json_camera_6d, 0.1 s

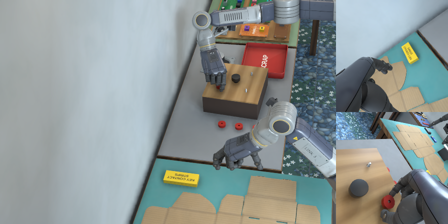R 183 -98 1847, 10 73 68, 29 63 -72, 18, tips 17 24 124, 15 69 126, 6 45 63, -10 41 56, -22 40 51. L 203 152 1475, 10 73 67, 98 4 -19, 96, tips 15 12 123, 23 -106 124, 6 -106 125, -10 -40 66, -21 -39 60. Base. Camera 1288, -10 -73 -67
{"right": {"position": [0.183, -0.098, 1.847], "rotation": [0.952, -0.266, 0.149, 0.289, 0.629, -0.722], "gripper": 0.018, "thumb": [0.017, 0.024, 0.124], "index": [0.015, 0.069, 0.126], "middle": [0.006, 0.045, 0.063], "ring": [-0.010, 0.041, 0.056], "little": [-0.022, 0.040, 0.051]}, "left": {"position": [0.203, 0.152, 1.475], "rotation": [0.169, -0.681, 0.713, 0.980, 0.042, -0.192], "gripper": 0.096, "thumb": [0.015, 0.012, 0.123], "index": [0.023, -0.106, 0.124], "middle": [0.006, -0.106, 0.125], "ring": [-0.010, -0.040, 0.066], "little": [-0.021, -0.039, 0.060]}, "base": [0.000, 0.000, 0.000]}

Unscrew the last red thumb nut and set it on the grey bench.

{"right": {"position": [0.183, -0.098, 1.846], "rotation": [0.953, -0.267, 0.146, 0.287, 0.630, -0.721], "gripper": 0.019, "thumb": [0.017, 0.023, 0.124], "index": [0.015, 0.071, 0.126], "middle": [0.006, 0.044, 0.070], "ring": [-0.010, 0.040, 0.062], "little": [-0.021, 0.039, 0.054]}, "left": {"position": [0.203, 0.153, 1.475], "rotation": [0.169, -0.681, 0.712, 0.980, 0.041, -0.193], "gripper": 0.096, "thumb": [0.015, 0.012, 0.123], "index": [0.023, -0.106, 0.124], "middle": [0.006, -0.106, 0.125], "ring": [-0.010, -0.040, 0.067], "little": [-0.022, -0.039, 0.060]}, "base": [0.000, 0.000, 0.000]}
